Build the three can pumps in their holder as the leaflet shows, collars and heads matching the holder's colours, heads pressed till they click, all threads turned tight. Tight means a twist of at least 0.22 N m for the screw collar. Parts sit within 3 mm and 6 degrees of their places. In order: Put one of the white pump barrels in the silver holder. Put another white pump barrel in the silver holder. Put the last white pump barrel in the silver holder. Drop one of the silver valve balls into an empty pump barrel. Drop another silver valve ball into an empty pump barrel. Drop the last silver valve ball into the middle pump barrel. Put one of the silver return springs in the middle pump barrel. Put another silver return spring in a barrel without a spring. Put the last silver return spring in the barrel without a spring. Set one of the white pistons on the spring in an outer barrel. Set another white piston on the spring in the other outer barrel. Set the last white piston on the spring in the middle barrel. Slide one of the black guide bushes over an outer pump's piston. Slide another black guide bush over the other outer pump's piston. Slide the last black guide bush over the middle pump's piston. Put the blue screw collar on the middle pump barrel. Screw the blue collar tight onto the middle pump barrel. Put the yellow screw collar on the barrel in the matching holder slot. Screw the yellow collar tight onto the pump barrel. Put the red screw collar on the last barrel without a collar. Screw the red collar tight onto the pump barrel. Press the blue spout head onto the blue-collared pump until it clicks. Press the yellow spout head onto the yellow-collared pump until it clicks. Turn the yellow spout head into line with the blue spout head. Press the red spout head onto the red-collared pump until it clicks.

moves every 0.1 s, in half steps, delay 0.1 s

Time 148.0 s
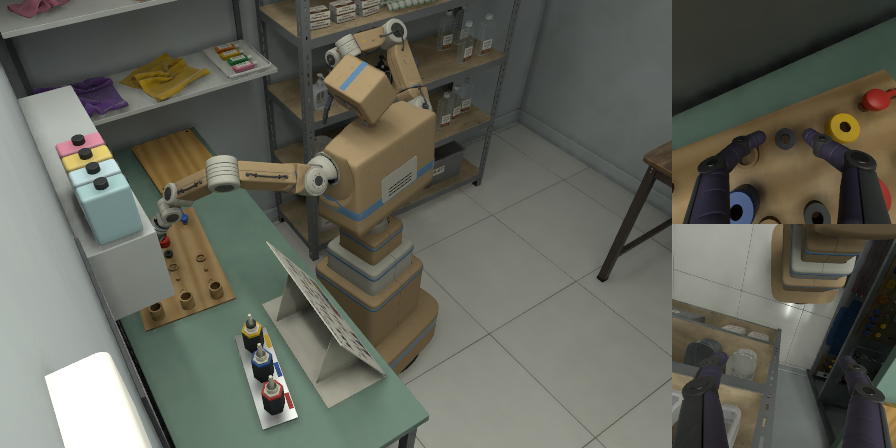C543 R498792725500600500431500427126t500426646i500574647e549722746 L331837578441581494490500599042t500530646i500471646e416746570

L502532501
L504522501t500495500i500504500
Lt500496500i500504500
L503498500t500496500i500504500
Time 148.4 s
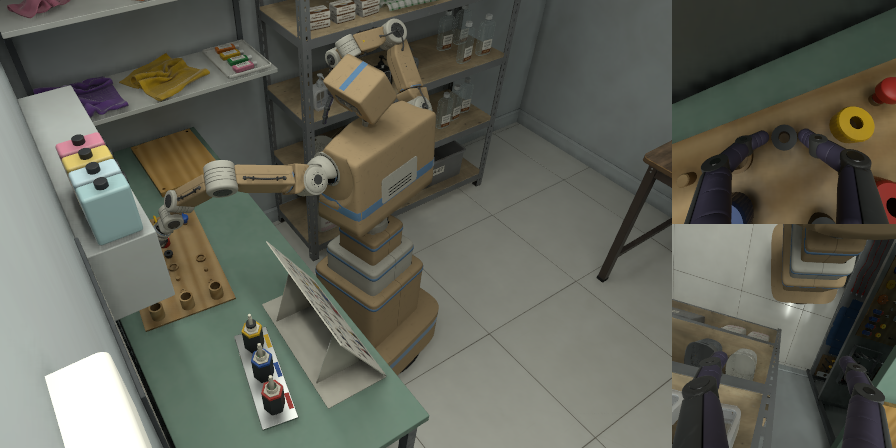C543 R498792725500600500431500427126t500426646i500574647e549722746 L331844578441581494490500599033t500525646i500475646e414750570

Lt500496500i500504500
Lt500496500i500504500
Lt500498499
Lt500492497i500512496
